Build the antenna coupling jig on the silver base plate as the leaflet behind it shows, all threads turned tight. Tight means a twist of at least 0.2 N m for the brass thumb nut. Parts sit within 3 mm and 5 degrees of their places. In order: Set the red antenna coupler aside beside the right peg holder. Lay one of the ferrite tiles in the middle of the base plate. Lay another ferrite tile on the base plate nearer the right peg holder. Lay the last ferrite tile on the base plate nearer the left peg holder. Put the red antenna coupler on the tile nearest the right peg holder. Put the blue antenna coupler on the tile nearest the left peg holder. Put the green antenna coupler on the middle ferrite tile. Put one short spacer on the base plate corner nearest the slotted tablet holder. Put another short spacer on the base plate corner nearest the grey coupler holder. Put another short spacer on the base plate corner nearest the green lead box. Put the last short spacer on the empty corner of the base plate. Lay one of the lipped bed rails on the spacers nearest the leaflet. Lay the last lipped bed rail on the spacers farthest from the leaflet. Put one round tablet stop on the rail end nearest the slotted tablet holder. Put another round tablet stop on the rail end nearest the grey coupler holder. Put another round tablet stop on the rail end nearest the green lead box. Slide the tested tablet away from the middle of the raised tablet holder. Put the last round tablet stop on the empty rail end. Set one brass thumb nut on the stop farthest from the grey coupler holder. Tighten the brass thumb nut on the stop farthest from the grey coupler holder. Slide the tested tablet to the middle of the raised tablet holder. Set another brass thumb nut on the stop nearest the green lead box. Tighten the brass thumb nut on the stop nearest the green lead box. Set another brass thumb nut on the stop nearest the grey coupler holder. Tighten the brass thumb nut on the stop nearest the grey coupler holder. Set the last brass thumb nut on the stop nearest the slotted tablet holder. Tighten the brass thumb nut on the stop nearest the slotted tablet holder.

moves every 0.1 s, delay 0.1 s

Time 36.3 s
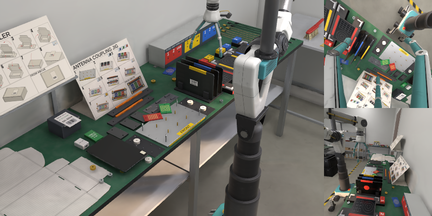C534 R560763780500600500444500417175t500404700i583548700m417548700e648680783

R500499498
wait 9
Rt500506500i495497500m505497500
Rt500512500i490494500m510494500
Rt500512500i490494500m510494500
Rt500511500i491495500m509495500
Rt500511500i490495500m510495500
Rt500511500i491495500m509495500
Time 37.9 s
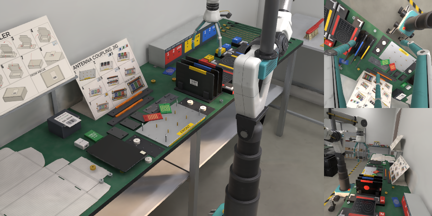C534 R560763780500600500444500417150t500419700i571541700m429541700e648680783

Rt500511500i491495500m509495500
Rt500511500i491494500m509494500
Rt500511500i491494500m509494500
Rt500511500i490494500m510494500
Rt500511500i490495500m510495500
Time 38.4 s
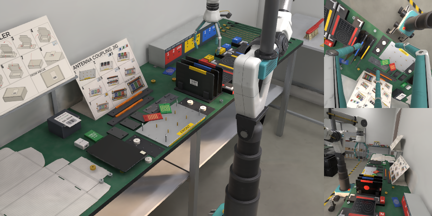C534 R560763780500600500444500417114t500437700i556532700m444532700e648680783

Rt500511500i490495500m510495500
Rt500500499i498499500m502499500
Rt500509499i489493499m511493499
Rt500503500i498498500m502498500
Rt500504501i496498500m504498500
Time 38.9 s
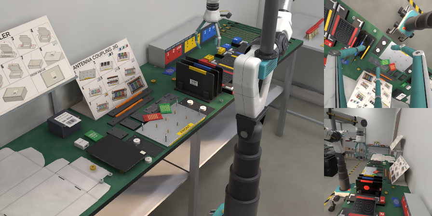C534 R560763780500600500444500417088t500449699i544525700m456525700e648680783

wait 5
R500498498
R500497497
hold
hold
hold
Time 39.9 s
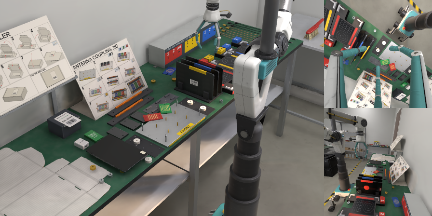C534 R560762780500600500444500417080t500453700i540523700m460523700e648679783

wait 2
R500499499500500501500
R500499500499501502500
R499499501498502504500
R499498503496503506500e516516501
R497498504495504508500
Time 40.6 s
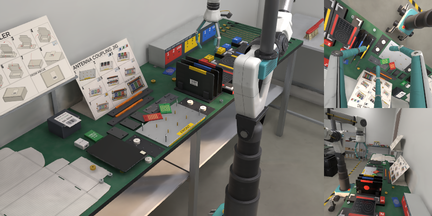C534 R559762780497600498443497418080t500453700i540523700m460523700e649681783

R496498504493504510500e521526502
R494498504492504512500e523530502
R491498505491505514500e524537503
R488499505490505515500e523543504
R485499504489505517500e522550504
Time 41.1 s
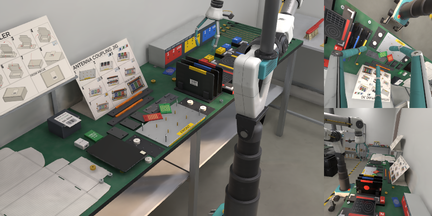C534 R556762782481598488440479422080t500453700i540523700m460523700e657690783

R480499502488504518500e518555505
R476499500487503520500e514560505
R472499499487501520500e508562506
R468501497487500519500e500567507
R464504493488498518500e489568509
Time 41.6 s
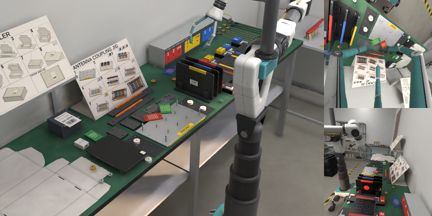C534 R546761782456586473446451431080t500453700i540523700m460523700e664710785

R461508490489497515500e481566509
R459513486490494512500e471560510
R458517481492492509500e466551509
R458523476495489506500e460542509
R459527470498487503500e455536509
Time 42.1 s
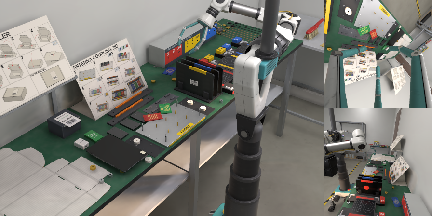C534 R528767776444570457463432437080t500453700i540523700m460523700e652740790

R460529465501484500500e449529509
R460529461503483498500e443523509
R460527458506481497500e439515508
R461525457508480496500e436508507
R462522457510479496500e434500505
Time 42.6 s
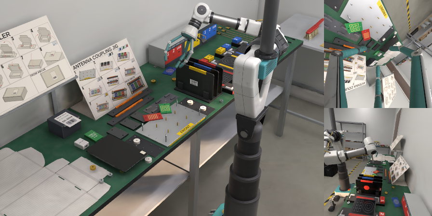C534 R514778762456573447477434428080t500453700i540523700m460523700e634749793

R464519457512479495500e433494503
R467518459514480495500e435487501
R470516463516481495500e437481499
R473516467517481494500e440476497
R475515472518482494500e441472494
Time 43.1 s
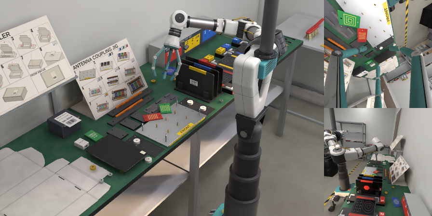C534 R501787746477584451496449414080t500453700i540523700m460523700e606746795

R478515477518484494500e445469492
R480514483519486495500e450468490
R483513488518487495500e456467489
R485512493517489496500e461469488
R487511497516490496500e467471488
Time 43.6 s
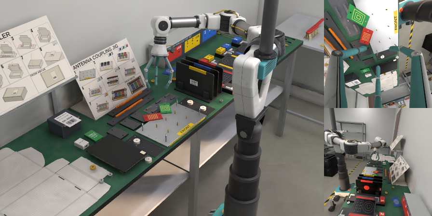C534 R493795740493595471513472405080t500453700i540523700m460523700e583734791

R490509500515492497500e471474488
R492507502513493497500e476476489
R493504503511495498500e482480491
R494503504509496498500e486484492
R496501504507497499500e490487494
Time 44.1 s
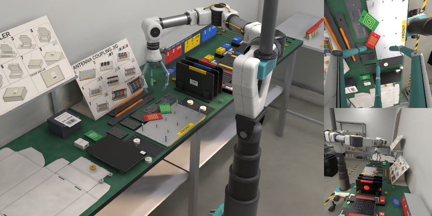C534 R489799742500599489522489403080t500453700i540523700m460523700e571723787

R498500502505498499500e493493496
hold
hold
R500498499
hold
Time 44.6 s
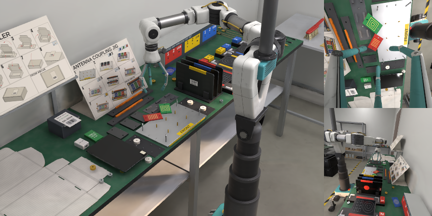C534 R488799744502600494524494403080t500453700i540523700m460523700e568720785

hold
R500505499t500497500i503501500m497501500
R500511499
R501518498
R501522498
